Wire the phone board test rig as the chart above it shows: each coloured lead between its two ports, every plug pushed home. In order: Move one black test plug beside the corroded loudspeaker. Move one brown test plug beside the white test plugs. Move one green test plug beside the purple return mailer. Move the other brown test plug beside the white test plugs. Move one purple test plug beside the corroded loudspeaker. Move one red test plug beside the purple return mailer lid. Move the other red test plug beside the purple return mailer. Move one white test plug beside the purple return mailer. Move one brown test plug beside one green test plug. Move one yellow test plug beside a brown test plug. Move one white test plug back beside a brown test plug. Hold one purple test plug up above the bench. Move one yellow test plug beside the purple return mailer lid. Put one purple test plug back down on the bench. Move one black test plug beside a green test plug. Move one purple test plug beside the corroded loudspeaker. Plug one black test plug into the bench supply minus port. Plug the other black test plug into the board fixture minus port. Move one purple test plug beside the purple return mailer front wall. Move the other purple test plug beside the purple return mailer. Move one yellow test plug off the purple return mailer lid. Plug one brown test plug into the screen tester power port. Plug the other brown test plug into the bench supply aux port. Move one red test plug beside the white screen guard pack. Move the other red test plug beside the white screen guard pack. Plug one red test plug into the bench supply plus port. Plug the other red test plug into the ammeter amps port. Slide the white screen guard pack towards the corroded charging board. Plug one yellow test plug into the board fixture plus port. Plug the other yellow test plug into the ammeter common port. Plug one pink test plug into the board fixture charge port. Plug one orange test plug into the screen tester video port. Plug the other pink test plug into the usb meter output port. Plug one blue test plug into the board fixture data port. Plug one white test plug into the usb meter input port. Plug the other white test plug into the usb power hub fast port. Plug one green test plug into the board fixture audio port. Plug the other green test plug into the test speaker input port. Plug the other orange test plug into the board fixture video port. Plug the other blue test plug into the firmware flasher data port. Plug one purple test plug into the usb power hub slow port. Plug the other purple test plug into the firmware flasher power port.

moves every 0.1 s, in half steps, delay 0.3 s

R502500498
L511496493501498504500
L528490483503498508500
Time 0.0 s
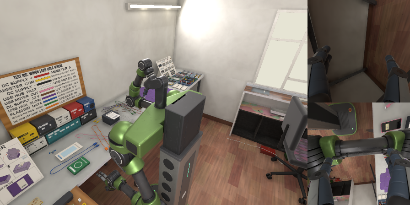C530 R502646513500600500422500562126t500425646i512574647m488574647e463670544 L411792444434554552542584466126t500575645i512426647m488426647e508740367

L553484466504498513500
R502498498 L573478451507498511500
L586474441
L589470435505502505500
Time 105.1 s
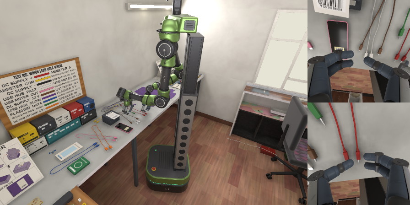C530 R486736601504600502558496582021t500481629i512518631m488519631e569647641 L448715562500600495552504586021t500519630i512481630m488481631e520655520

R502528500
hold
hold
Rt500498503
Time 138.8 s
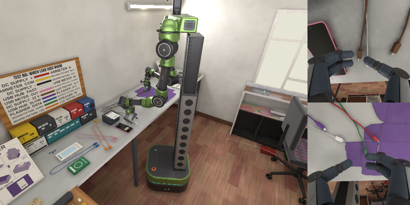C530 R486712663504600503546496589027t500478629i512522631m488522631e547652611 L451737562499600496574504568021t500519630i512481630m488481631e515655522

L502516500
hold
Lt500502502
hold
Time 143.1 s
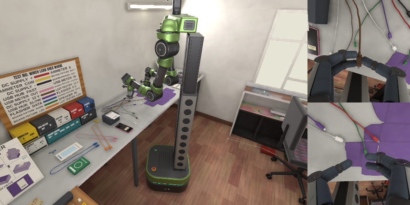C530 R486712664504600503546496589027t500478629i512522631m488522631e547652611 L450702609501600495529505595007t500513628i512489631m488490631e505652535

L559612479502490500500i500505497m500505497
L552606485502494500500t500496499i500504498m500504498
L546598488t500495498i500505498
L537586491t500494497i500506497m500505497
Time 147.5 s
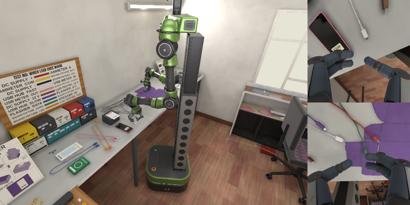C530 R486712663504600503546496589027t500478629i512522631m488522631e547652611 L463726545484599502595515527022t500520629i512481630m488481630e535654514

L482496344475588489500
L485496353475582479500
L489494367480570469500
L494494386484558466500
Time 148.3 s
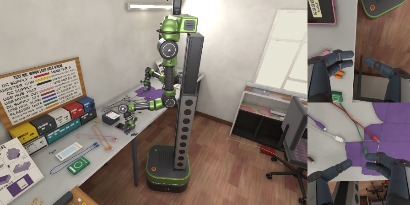C530 R486712663504600503546496589027t500478629i512522631m488522631e547652611 L457725499494600502580506441022t500520629i512481630m488481630e532655519

hold
hold
hold
hold
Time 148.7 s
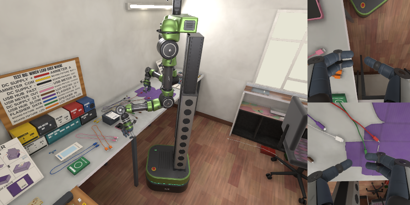C530 R486712663504600503546496589027t500478629i512522631m488522631e547652611 L457725492500600500573500432022t500520629i512481630m488481630e528655519

hold
L502500500 B500501499
B498506492
B496514481
B493523469
B491531458
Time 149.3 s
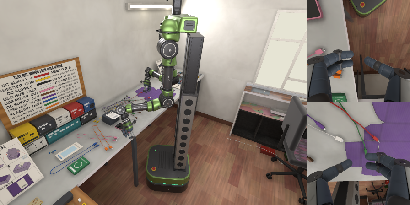C530 R486712663504600503546496589027t500478629i512522631m488522631e547652611 L457725492500600500573500432022t500520629i512481630m488481630e528655519

B489539448
B488546439
B487551432
B486555426
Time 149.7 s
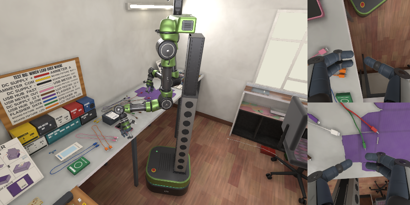C530 R496712660504600502553496585027t500478629i512522631m488522631e552652602 L452725492500600500567500426022t500520629i512481630m488481630e525655512

B486558422
B486559420
B486559420
B485558422
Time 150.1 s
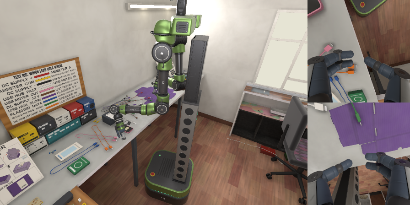C530 R517712646504600502568496573027t500478629i512522631m488522631e561652579 L442725490500600500551500414022t500520629i512481630m488481630e517655496

B486556425
B487551431
B488545439
B490538448
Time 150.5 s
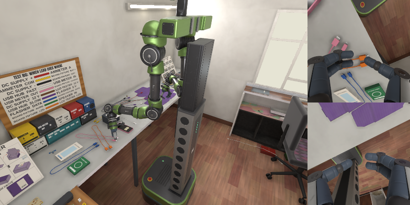C530 R538712626504600501583496555027t500478629i512522631m488522631e565652551 L428725491500600500530500405022t500520629i512481630m488481630e503655480

B492531457
B494523469
B495514481
hold
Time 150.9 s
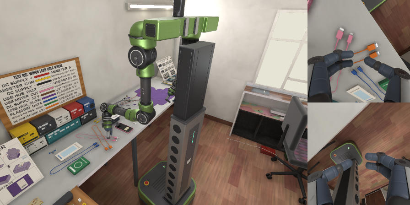C530 R551712606504600500592496539027t500478629i512522631m488522631e564652528 L418725494500600500512500401022t500520629i512481630m488481630e490655470

hold
hold
hold
hold
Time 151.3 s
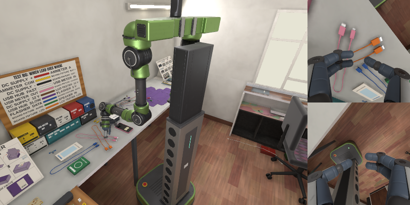C530 R554712599505600500594496533027t500478629i512522631m488522631e562652520 L415725496500600500506500400022t500520629i512481630m488481630e485655467

hold
L495500505500508500500t500504500i500495500m500495500
L490500517500520500500
L481500536502536500500
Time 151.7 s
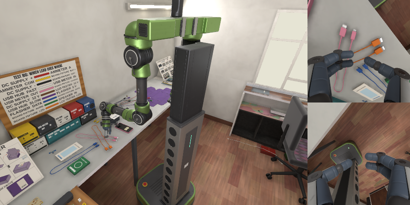C530 R555712600504600499594496533027t500478629i512522631m488522631e562652520 L415725496500600500506500400022t500520629i512481630m488481630e485655467

L471500551502550500500
L464502564502566500500
L456502573502576502500
L453502581502582500500
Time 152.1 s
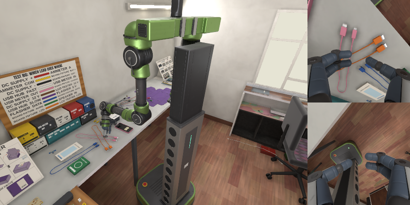C530 R554712600505600500594496533027t500478629i512522631m488522631e562652520 L414725498500600500497500400030t500524629i512477630m488477630e484655468

L451502582502586500500
L451500584504586501500
L451502584504586501500
L451502584504586501500
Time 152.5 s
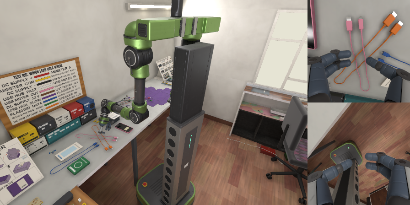C530 R554712600505600500594496533027t500478629i512522631m488522631e562652520 L407726510500600501459501409031t500524629i512476630m488476630e479655471

L451502584504586501500
L451502582504586501500
L451500584504586501500
L451500584504586501500
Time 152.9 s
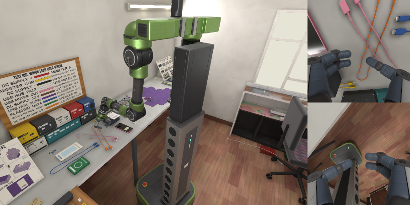C530 R554712600505600500594496533027t500478629i512522631m488522631e562652520 L399726524502600501421502439031t500524629i512476630m488476630e474654476

L451502584504586501500
L449502582502586500500
L449502580502584500500
L454502575502578500500
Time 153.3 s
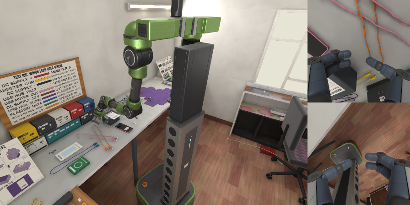C530 R554712600505600500594496533027t500478629i512522631m488522631e562652520 L391727538503600501402504483031t500524629i512476630m488476630e468653482

L461506566504568501500
L472514549504550501500
L480522532502534500500
L490518517502520500500
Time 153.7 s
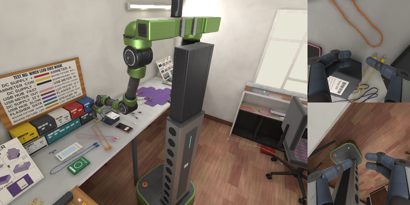C530 R554712600505600500594496533027t500478629i512522631m488522631e562652520 L383727551504600500405504530031t500524629i512476630m488476630e459650490

hold
hold
hold
hold
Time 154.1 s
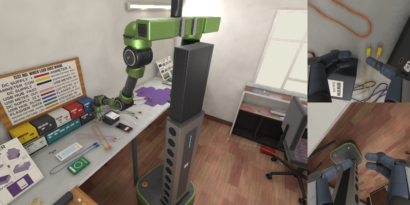C530 R554712600505600500594496533027t500478629i512522631m488522631e562652520 L378730558504600499415504552031t500524629i512476630m488476630e453647495

hold
hold
L494514503500502500500
L487530508500504500500
L480544512500508500500
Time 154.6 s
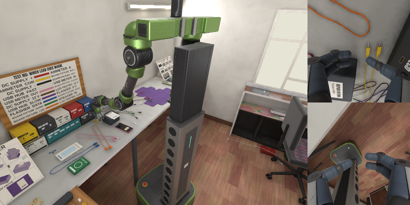C530 R554712600505600500594496533027t500478629i512522631m488522631e562652520 L378731559504600500415504553031t500524629i512476630m488476630e452646495

L482552512
L487548508500506500500
L494542503
L498532500
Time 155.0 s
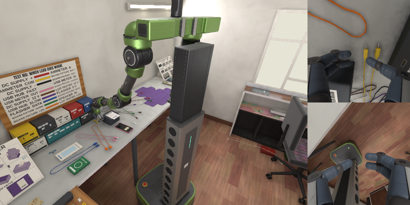C530 R554712600505600500594496533027t500478629i512522631m488522631e562652520 L376736560504600500417504556031t500524629i512476630m488476630e449644498

L502526498
L502516498
Lt500502502
L507510495t500504503
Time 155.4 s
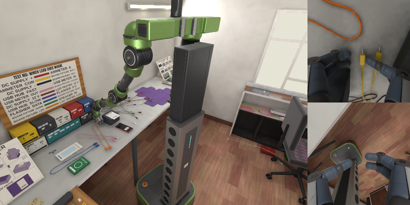C530 R554712600505600500594496533027t500478629i512522631m488522631e562652520 L375743561505600499418504557030t500523628i512476630m488476630e441638504

hold
Lt500505504i500501501
Lt500506505
Lt500499503i500505500m500505500
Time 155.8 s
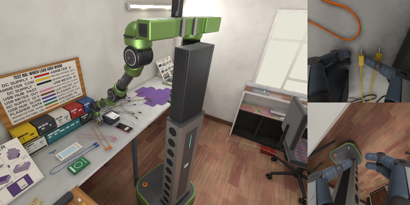C530 R555712600504600500594496533027t500478629i512522631m488522631e562652520 L374743561503600500418503557028t500522627i512476630m488476630e439636506

Lt500498502i500505500
Lt500497502i500505500
Lt500497502i500505500m500505500
Li500505500m500505500
Lt500498502i500505500m500505500
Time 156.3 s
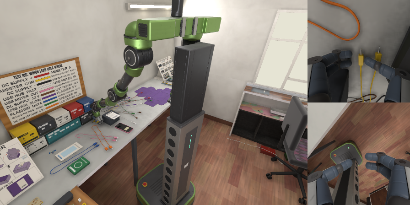C530 R554712600504600500594496533027t500478629i512522631m488522631e562652520 L374743561503600500418502557024t500520628i512479630m488479630e439636506

Lt500497502i500505500m500505500
Li500505500m500505500
Lt500497502i500505500m500505500
Lt500497502i500505500m500505500
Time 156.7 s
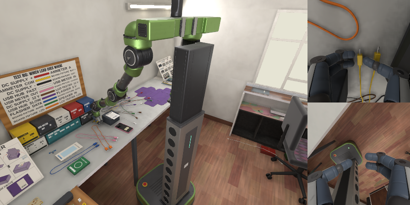C530 R554712600504600500594496533027t500478629i512522631m488522631e562652520 L374743562503600500418502557015t500517628i512485630m488485630e439636506

Lt500502502i500501500m500500499
Lt500499499i500502498m500502498
Lt500496498i500504497m500504497
Lt500494497i500505497m500506497
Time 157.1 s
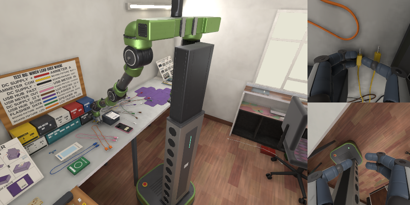C530 R554712600504600500594496533027t500478629i512522631m488522631e562652520 L374743562503600500418503557008t500514628i512489631m488489631e439636506

Lm500505498
hold
hold
hold
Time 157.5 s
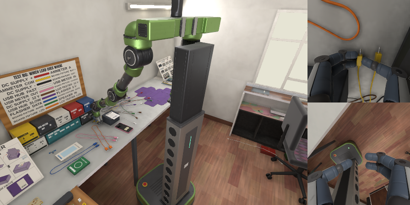C530 R554712600504600500594496533027t500478629i512522631m488522631e562652520 L374744562503600500418503557007t500514627i512490630m488490630e439636506

L509496491
L511482491500498500500
L509462495500498502500
L506442501499498504500
L505426505498496504500
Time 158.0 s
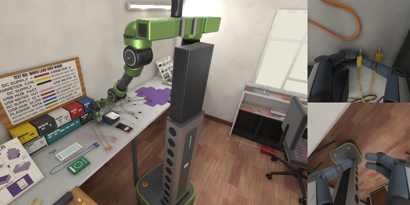C530 R554712600505600500594496533027t500478629i512522631m488522631e562652520 L374744561504600499418504557006t500513627i512490630m488490630e440637505

L507416509496492503500
L512410516496488503500
L522410521496482501500
L539416529496476499500
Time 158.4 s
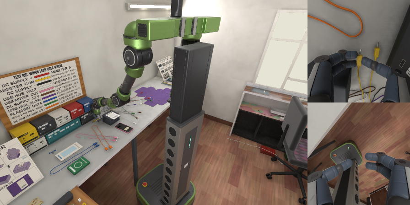C530 R554712600505600500594496533027t500478629i512522631m488522631e562652520 L375735561502600499417502556007t500513627i512490630m488490630e447643500

L553422539498470498500
L565430547501460496500
L570436551503452494500
L568444551505444495500
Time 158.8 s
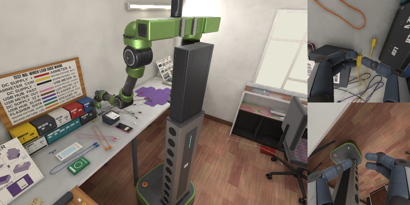C530 R554712600505600500594496533027t500478629i512522631m488522631e562652520 L379721565502600497412503547007t500513627i512490630m488490630e452645498

L564452551504438497500
L557460546504438499500
L549468541504440501500
L538474533502450500500
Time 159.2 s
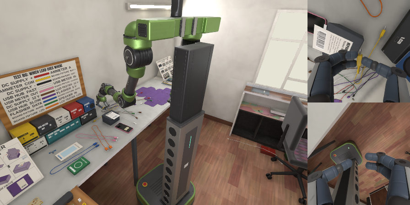C530 R554712600505600500594496533027t500478629i512522631m488522631e562652520 L390711573505600500403505522007t500513627i512490630m488490630e457646501

L529482526500460500500
L518488514
L509494507500488500500
hold
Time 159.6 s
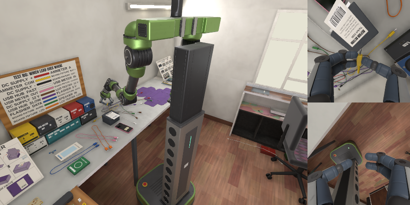C530 R554712600505600500594496533027t500478629i512522631m488522631e562652520 L398706580504600503401504490007t500513627i512490630m488490630e458644506

hold
hold
B500499500
B502493500
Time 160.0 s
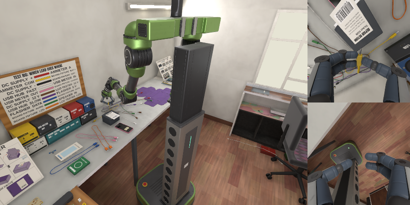C530 R554712600505600500594496533027t500478629i512522631m488522631e562652520 L399705582504600503402504482007t500513627i512490630m488490630e458643509

B504482500
B508470500
B510458500
L509498507498500502500 B513449500
L507498505 B514443500
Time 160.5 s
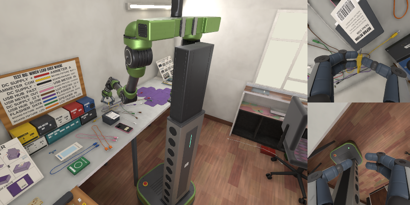C530 R556711602505600500594495533027t500478629i512522631m488522631e564652523 L400705583504600504402505482007t500513627i512490630m488490630e460643511

B515441500
B514441501
Lt500495498m500505497 B514444501
B512451500
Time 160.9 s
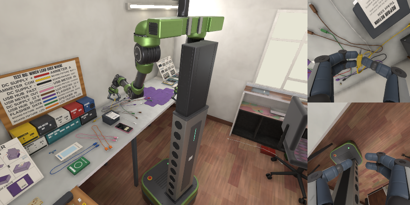C530 R568712620504600499594496533027t500478629i512522631m488522631e576652540 L413705602504600503402504482007t500513627i512490630m488490630e472643529

B510460500
B507471500
B504483500
hold
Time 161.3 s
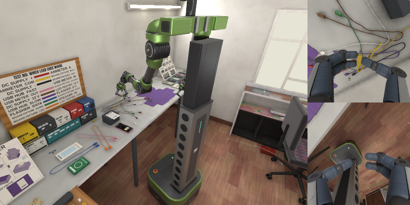C530 R582712641504600499594496533027t500478629i512522631m488522631e589652560 L427705622503600503402504482006t500513627i512490630m488490630e485643549

hold
hold
hold
hold
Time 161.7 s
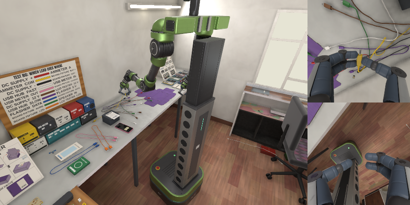C530 R587712648504600499594496533027t500478629i512522631m488522631e594652567 L432705629503600502402504482006t500513627i512490630m488490630e490643555

hold
hold
hold
hold
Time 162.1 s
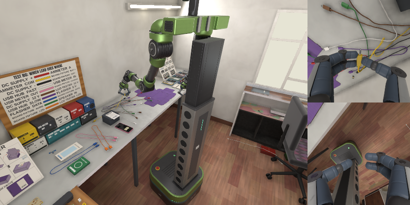C530 R586712647505600500594496533027t500478629i512522631m488522631e594652567 L431705628504600503402504482006t500513627i512490630m488490630e490643555

L505500493500492500500
L511504491500482500500
L524508487500466500500
L535512482500450498500
